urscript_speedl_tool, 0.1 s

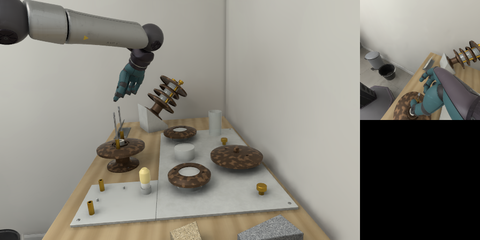R -220 149 799, -45 86 -22, -26 11 96, 36, tips 18 14 120, 17 84 124, 5 48 98, -10 40 66, -21 39 60. Base. Camera 1197, -1 28 96, 100 5 0

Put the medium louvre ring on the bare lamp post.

speedl(in_tool([0.000, 0.000, 0.000, 0.00, 0.00, 0.00]), a=5)
rq_move(0)
set_thumb([0.004, -0.028, -0.008])
set_index([0.025, 0.023, -0.001])
set_middle([-0.003, 0.016, 0.008])
set_ring([0.000, 0.000, 0.000])
set_little([0.000, 0.000, 0.000])
set_base([0.000, 0.000, 0.00])
